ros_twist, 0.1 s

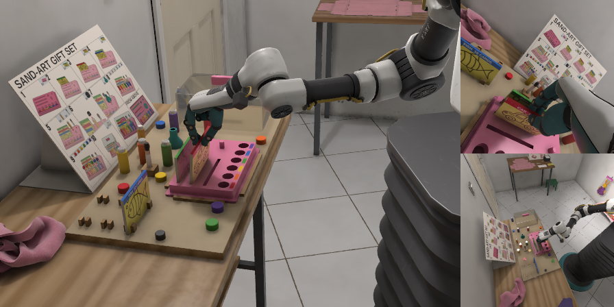R 427 -443 968, 21 -13 -97, 89 -38 24, 2, tips 16 37 124, 24 54 126, 6 54 125, -10 43 56, -22 42 51. Base. Camera 443 677 1541, -6 -87 -48, -99 10 -5

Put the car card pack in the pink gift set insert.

twist: {linear: {x: 0.024, y: -0.005, z: -0.002}, angular: {x: 0.13, y: 0.27, z: 0.01}}
gripper: {position: 0.000}
thumb: {thumb_x: 0.000, thumb_y: 0.000, thumb_z: 0.000}
index: {index_x: 0.000, index_y: 0.000, index_z: 0.000}
middle: {middle_x: 0.000, middle_y: 0.000, middle_z: 0.000}
ring: {ring_x: 0.000, ring_y: 0.000, ring_z: 0.000}
little: {little_x: 0.000, little_y: 0.000, little_z: 0.000}
cmd_vel: {linear: {x: 0.000, y: 0.000}, angular: {z: 0.00}}
